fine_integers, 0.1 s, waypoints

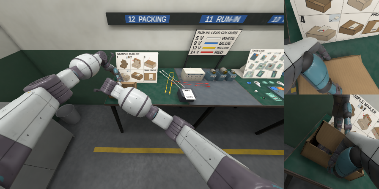R 741 197 76, 9 -1 -100, 99 -6 9, 0, tips 21 48 153, 25 65 155, 9 54 85. L 886 192 109, -58 -53 -61, -74 5 67, 60, tips 22 -3 154, 21 -113 155, 9 -55 86. Base. Head 0 46. Camera 195 0 647, 70 0 -72, 0 -100 0
74114,19677,7597,22402,20992,987,0,2100,4783,15264,2525,6474,15465,904,5377,8470,88644,19154,10880,17106,-14345,-1450,6046,2191,-282,15384,2133,-11283,15475,864,-5453,8638,0,0,0,19,8024

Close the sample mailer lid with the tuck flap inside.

74112,19581,7398,22412,21016,990,40,2115,5078,15183,2573,6239,15408,897,5436,8538,88461,19144,10710,17199,-14590,-1174,5806,2099,-320,15377,2135,-10926,15473,863,-5452,8378,-22,-12,-6,151,8039
